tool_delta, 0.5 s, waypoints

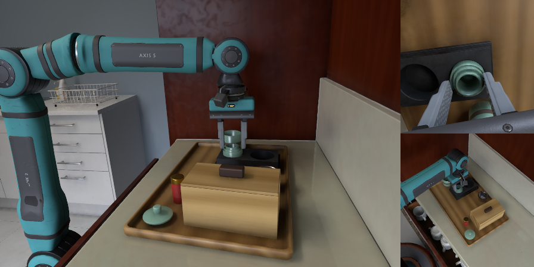R 72 244 672, 0 100 0, -98 0 18, 45. Camera 311, -2 30 95, 100 6 0

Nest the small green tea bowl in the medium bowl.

R527514478500499488497
